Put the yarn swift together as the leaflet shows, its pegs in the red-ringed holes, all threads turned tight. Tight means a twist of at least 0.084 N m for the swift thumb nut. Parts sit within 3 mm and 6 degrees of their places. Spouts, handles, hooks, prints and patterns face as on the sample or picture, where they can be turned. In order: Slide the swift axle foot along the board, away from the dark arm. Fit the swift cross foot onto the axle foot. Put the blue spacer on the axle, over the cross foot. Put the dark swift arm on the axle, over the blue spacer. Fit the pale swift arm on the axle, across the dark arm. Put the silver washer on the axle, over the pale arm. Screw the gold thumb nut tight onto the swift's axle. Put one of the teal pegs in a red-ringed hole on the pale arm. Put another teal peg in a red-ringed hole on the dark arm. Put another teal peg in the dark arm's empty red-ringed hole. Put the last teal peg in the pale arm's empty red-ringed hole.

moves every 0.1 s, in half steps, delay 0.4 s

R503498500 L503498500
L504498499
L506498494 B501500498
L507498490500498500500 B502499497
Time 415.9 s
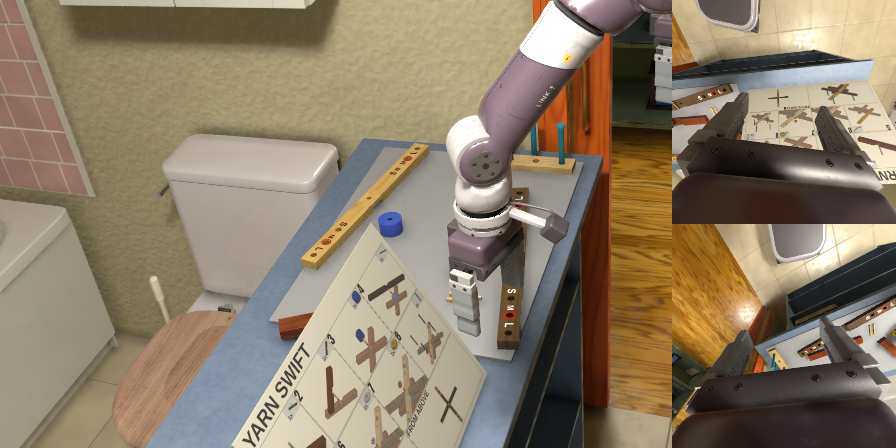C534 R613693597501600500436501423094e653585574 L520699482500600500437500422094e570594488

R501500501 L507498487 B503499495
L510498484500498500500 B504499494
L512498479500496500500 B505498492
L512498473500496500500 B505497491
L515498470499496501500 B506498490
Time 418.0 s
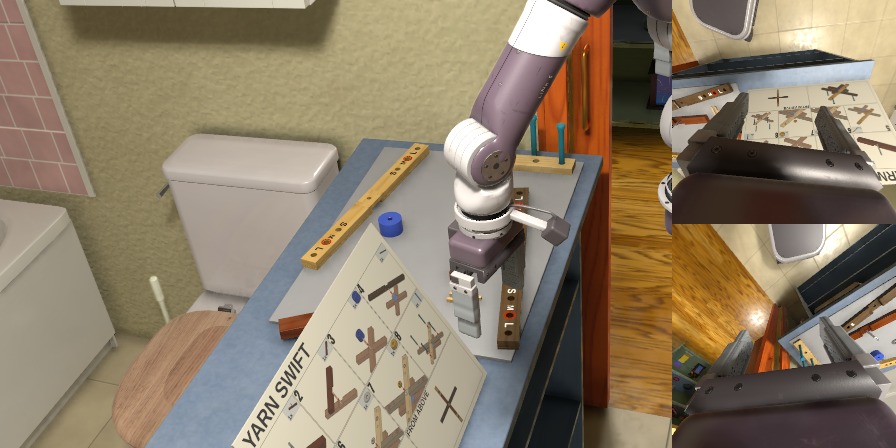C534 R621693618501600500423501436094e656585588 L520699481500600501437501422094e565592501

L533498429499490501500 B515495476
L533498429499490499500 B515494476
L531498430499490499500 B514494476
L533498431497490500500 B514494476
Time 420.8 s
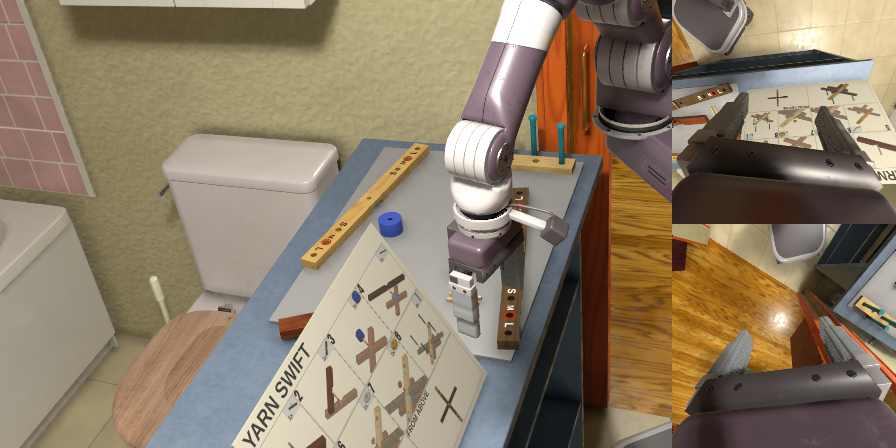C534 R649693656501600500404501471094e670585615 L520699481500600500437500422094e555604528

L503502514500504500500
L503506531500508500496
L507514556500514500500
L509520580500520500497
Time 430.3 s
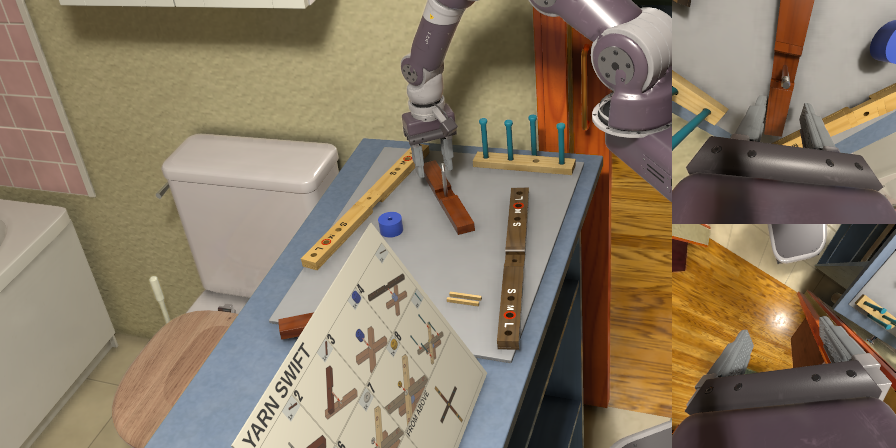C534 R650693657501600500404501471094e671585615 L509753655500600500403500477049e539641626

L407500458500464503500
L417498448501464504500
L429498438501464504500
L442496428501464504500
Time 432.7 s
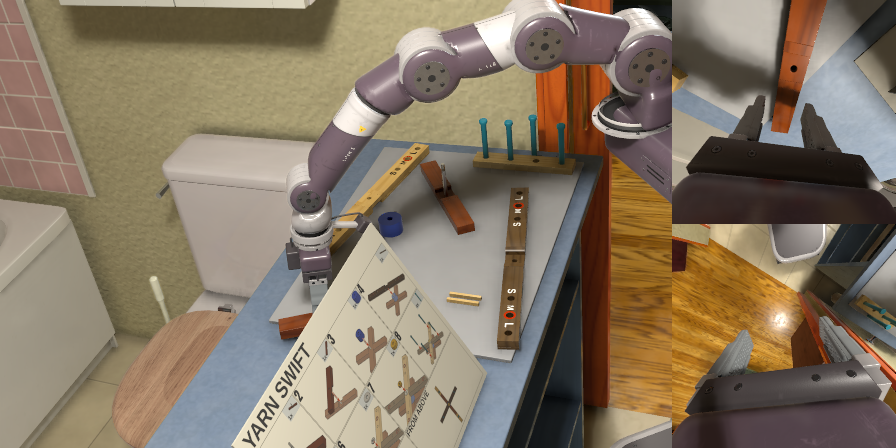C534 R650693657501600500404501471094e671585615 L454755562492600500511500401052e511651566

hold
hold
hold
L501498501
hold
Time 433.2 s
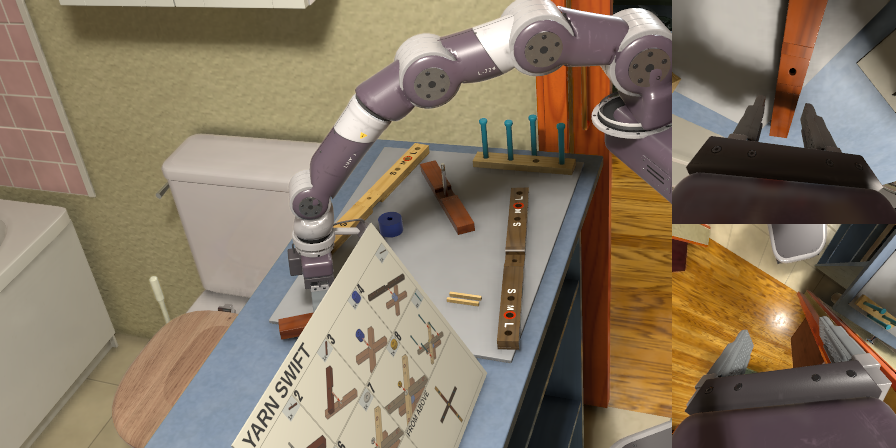C534 R650693657501600500404501471094e671585615 L454757561491600499510500401052e511654566

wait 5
L501506496500498500500
L500514494
L500524494
L500528497
L501522499
L501512501
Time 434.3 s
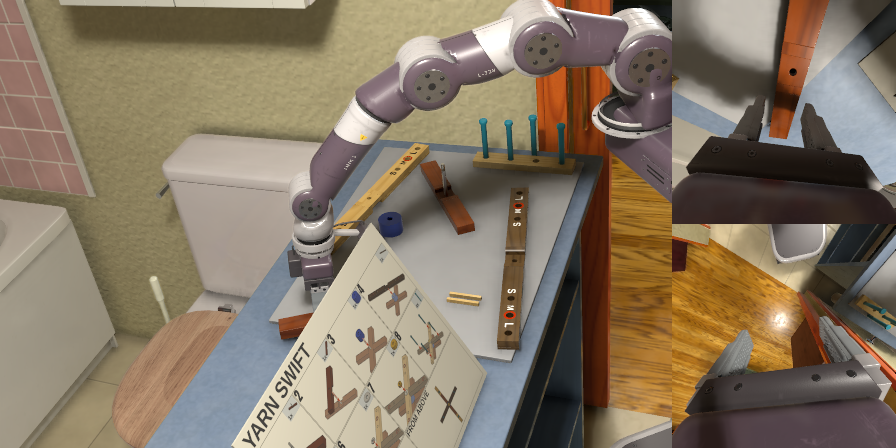C534 R650693657501600500404501471094e671585615 L454759561492600499511500401052e511655566

L503506500
hold
hold
L503498500500500500488
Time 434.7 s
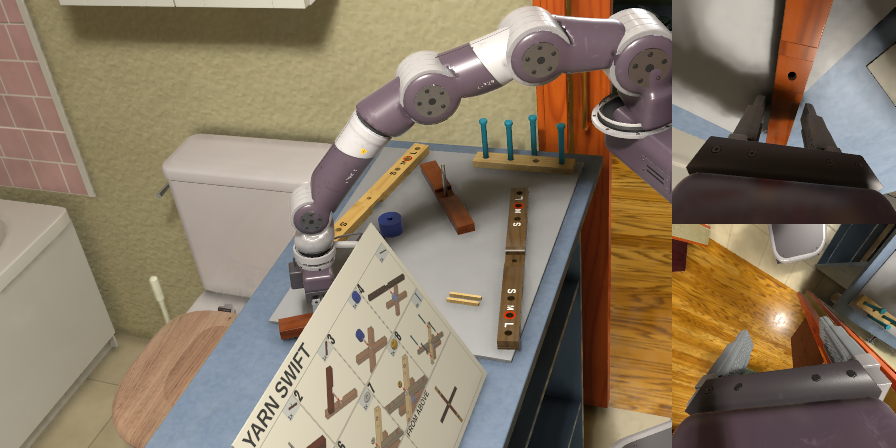C534 R650693657501600500404501471094e671585615 L453764561492600499511500401052e510660566

hold
hold
hold
hold
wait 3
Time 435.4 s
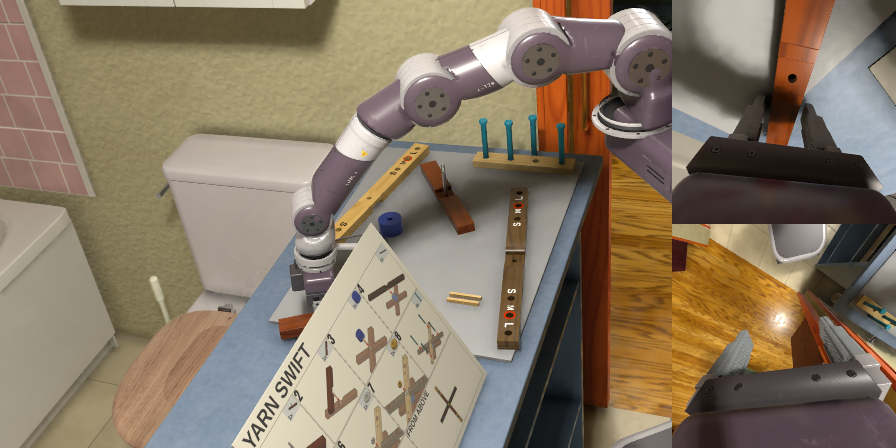C534 R650693657501600500404501471094e671585615 L453765561492600499511500401052e510661566

L503496500499500501461
hold
L503498500500500500500
hold
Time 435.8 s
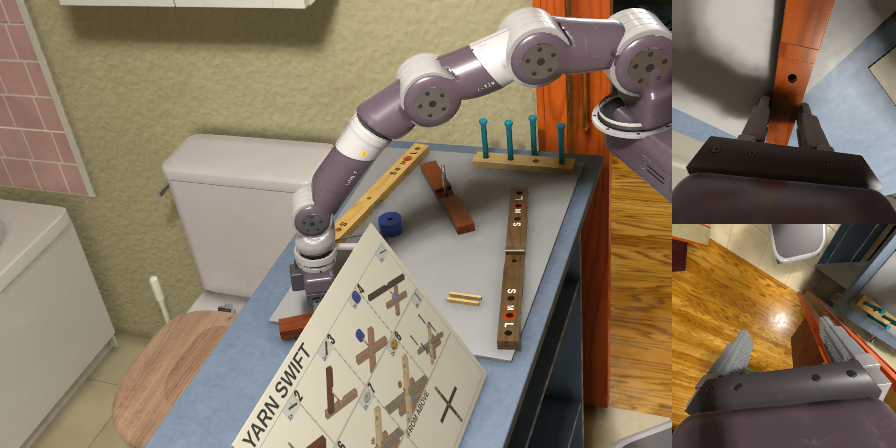C534 R650693657501600500404501471094e671585615 L453765561492600499511500401040e510661566

hold
hold
L501486501
L504476507
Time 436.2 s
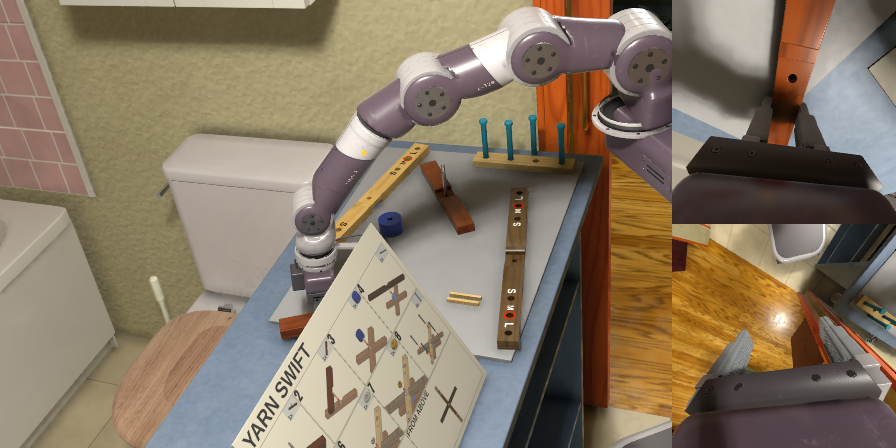C534 R650693657501600500404501471094e671585615 L453765561492600499511500401033e510661566

L517472522
L529470542501498499500
L544468564
L551466580503498500500
L554464585504496499500
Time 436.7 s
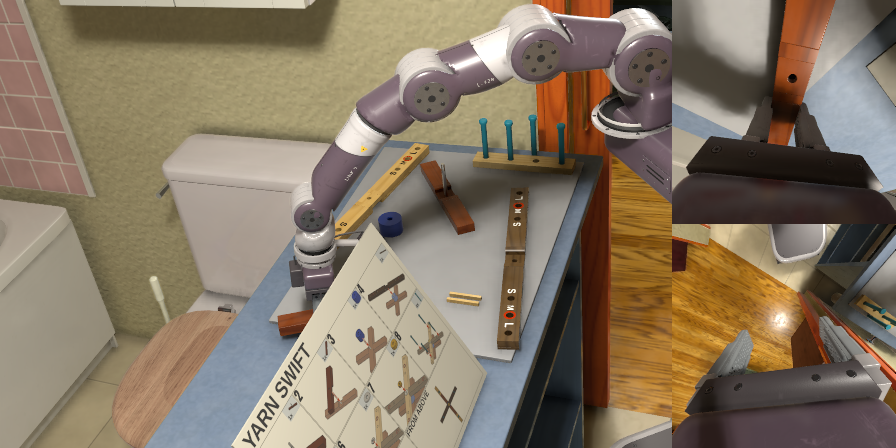C534 R650693657501600500404501471094e671585615 L454763561491600499511500401033e511659566

L557464585503496497500
L557464585
L557462585500498497500
L555462587500496497500
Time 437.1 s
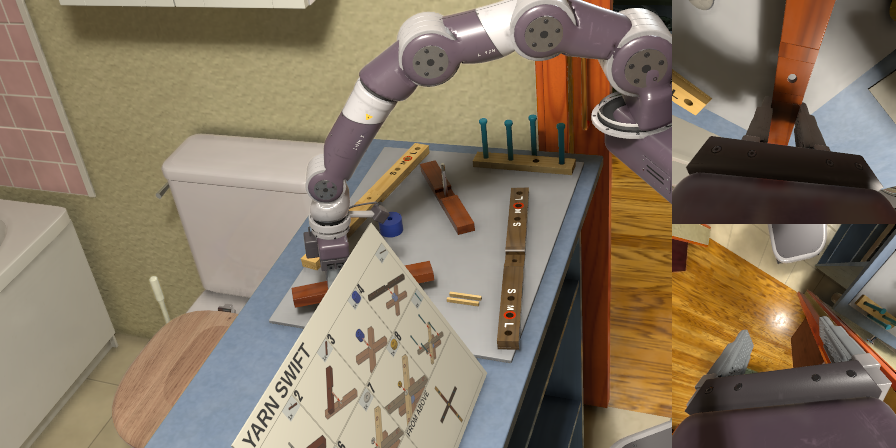C534 R650693657501600500404501471094e671585615 L461756574491600499513501401033e513646574

L555464587
L557466585499498499500
L557468585499496499500
L555474587500496500500
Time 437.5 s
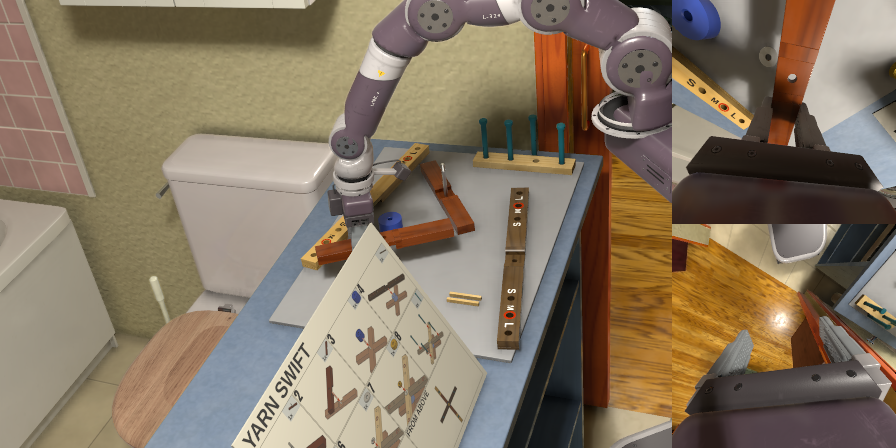C534 R650693657501600500404501471094e670585615 L473749593491600500515501401033e519635586

L557480588500498500500
L557488588501498499500
L557494585501496499500
L551498577
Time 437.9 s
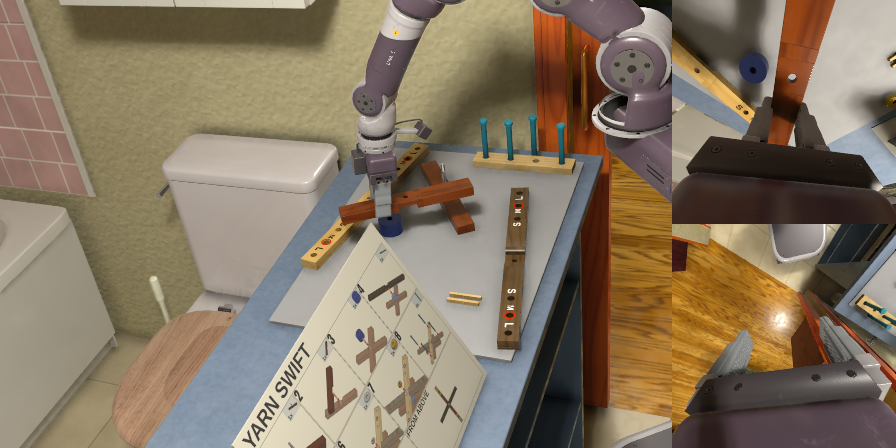C534 R650693657501600500404501471094e670585615 L485742612491600498518500402033e527627598

L545500566501498499500
L532508547
L520516528
L510520513
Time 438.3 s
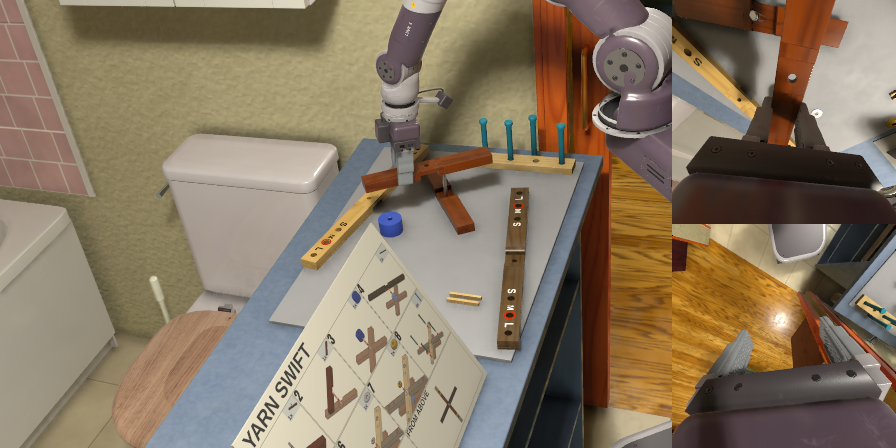C534 R650693657501600500404501471094e670585615 L496739631491600498520500402033e535625609

L506518503
L503508500
hold
hold
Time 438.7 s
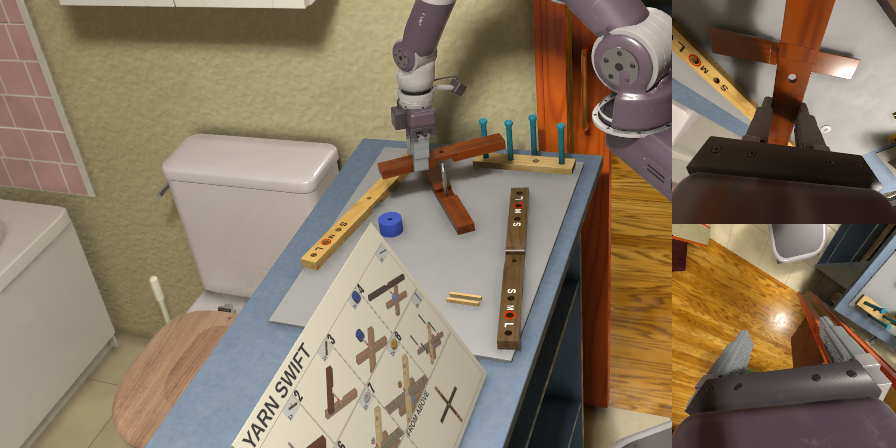C534 R650693657501600500404501471094e671585615 L503741642492600498521500402033e539627616

hold
hold
L503498497
hold
hold
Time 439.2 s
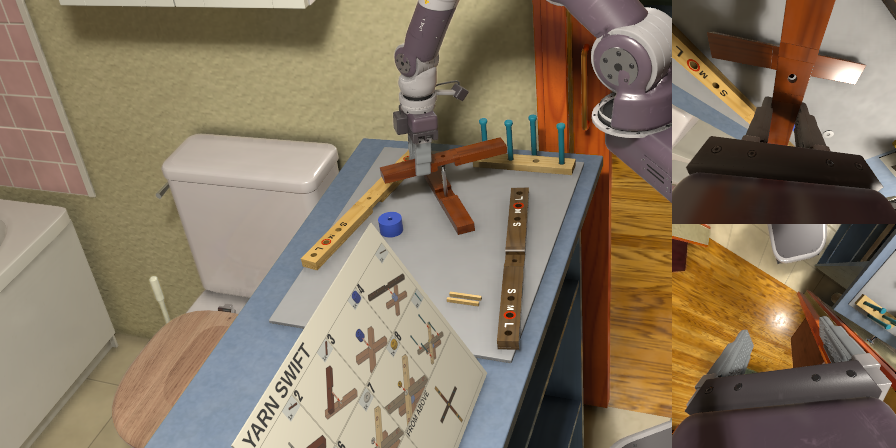C534 R650693657501600500404501471094e671585615 L503744643492600498521500402033e538629617

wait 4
L499502499
L497508497
L499512499
L500512500
L501514499
L503516497
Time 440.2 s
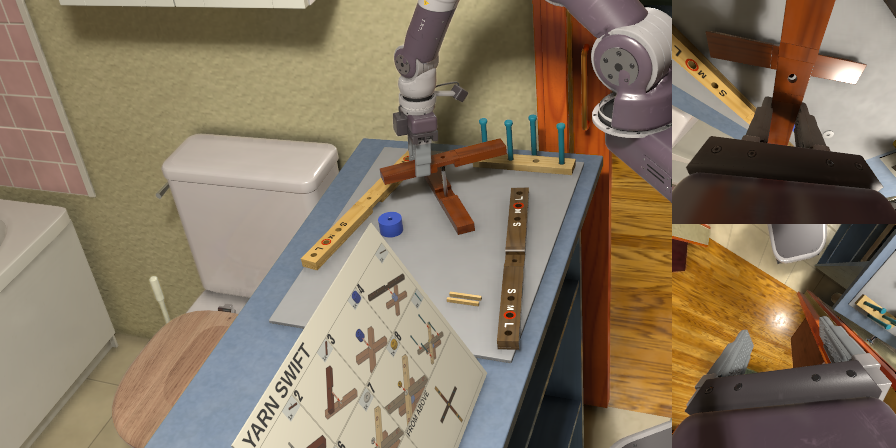C534 R650693657501600500404501471094e671585615 L503745642492600498521500402033e538630617

L504512499
L503508500
L501504499
L501500499
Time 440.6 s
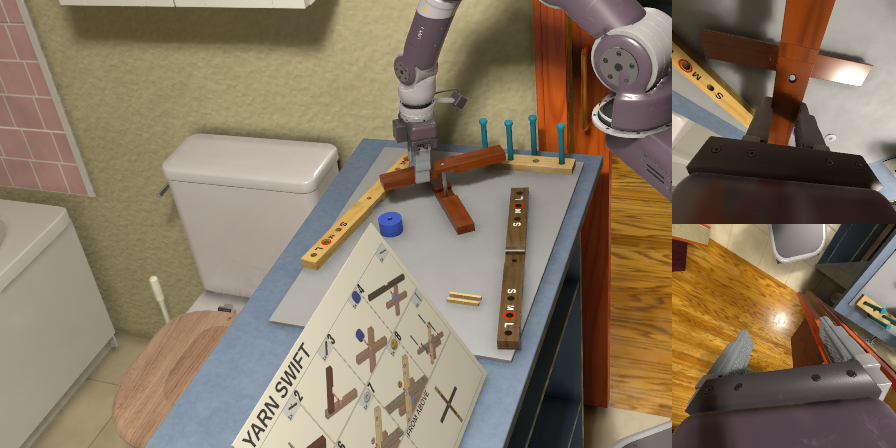C534 R650693657501600500404501471094e671585615 L503749642492600498521500402033e537633618

hold
hold
L501506499
L501520499
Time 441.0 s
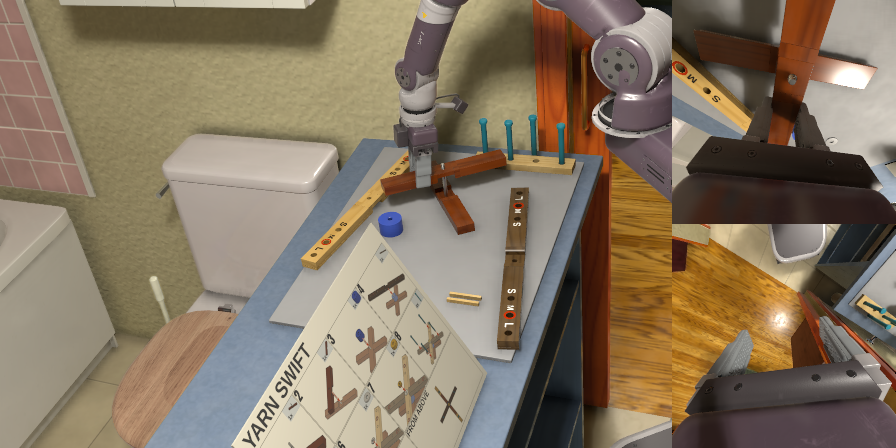C534 R650693657501600500404501471094e671585615 L503751642492600498521500402033e536635618

L503534500
L503544500
L501542499
L501534499
L503522497
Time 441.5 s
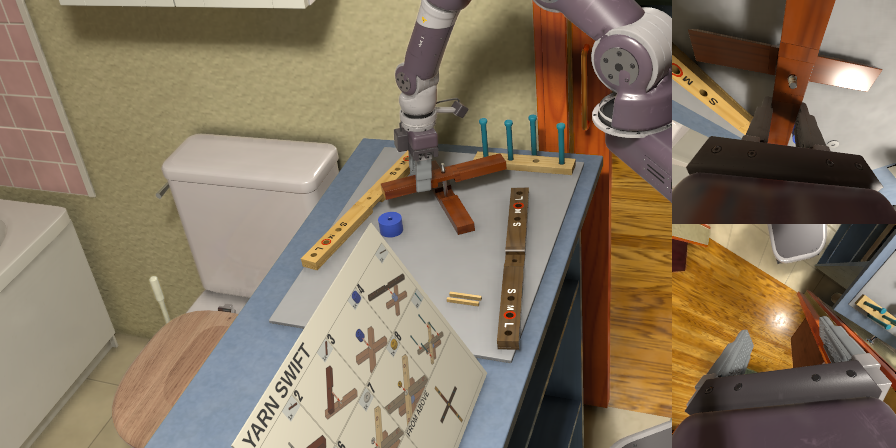C534 R650693657501600500404501471094e671585615 L503754642492600498521500402033e536637619

L504514499
hold
hold
L501498499
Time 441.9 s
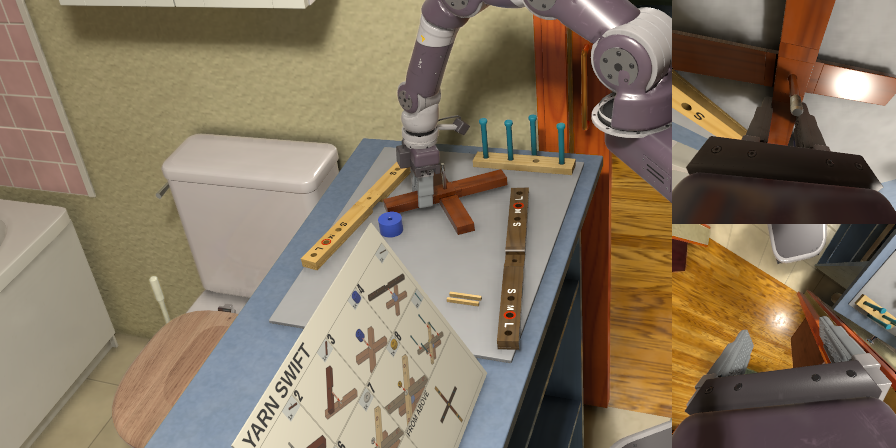C534 R650693657501600500404501471094e671585615 L503763642492600498521500402034e534645620

hold
L501498499500500500515
hold
hold
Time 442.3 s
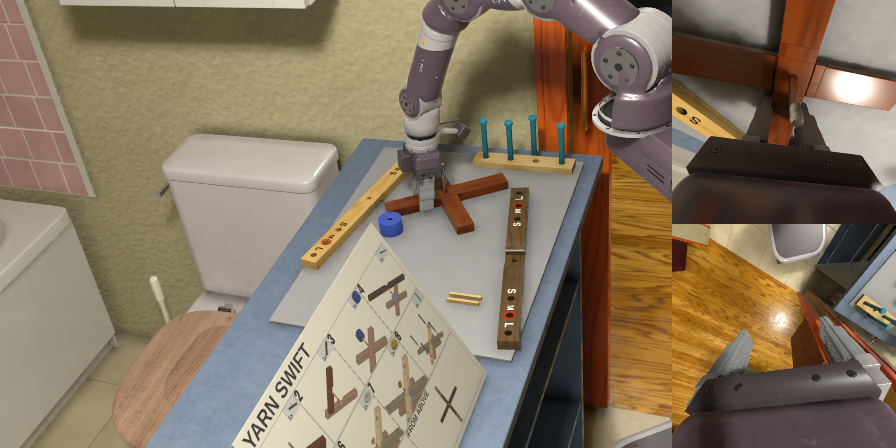C534 R650693657501600500404501471094e671585615 L503765642492600498521500402033e534647620

hold
L501496499
L501486499
L501470499
L501448496
L498430493500498500509
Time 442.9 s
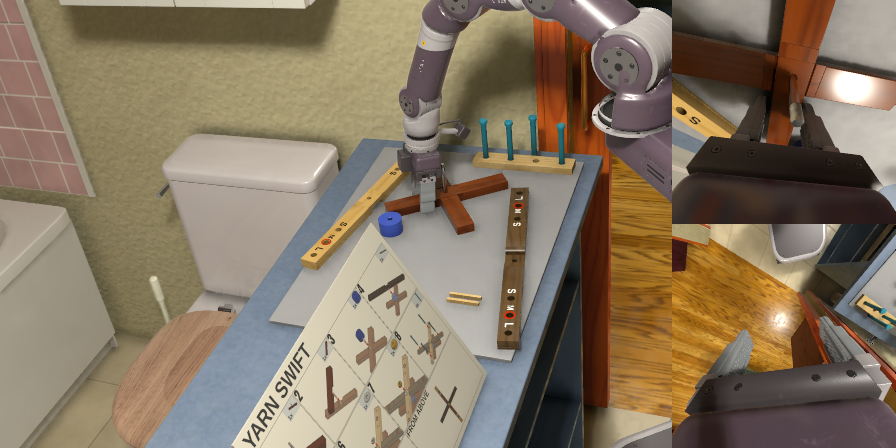C534 R650693657501600500404501471094e671585615 L503765642492600498521500402048e534647620

L487428482500488497500
L474436469501478496511
L461456457504470493500
L454476450505466491500
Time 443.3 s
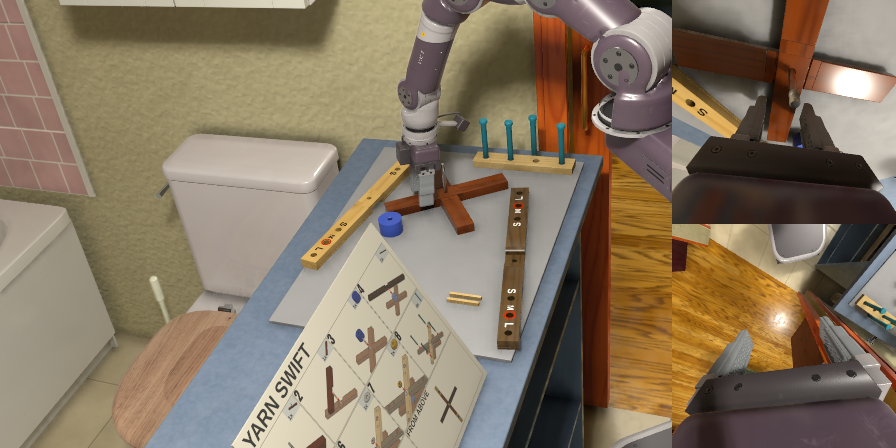C534 R650693657501600500404501471094e671585615 L502759642491600498521500402048e535641619

L451502447503466491500
L454522450501468493500
L465532461500474497500
L478530474500482500500
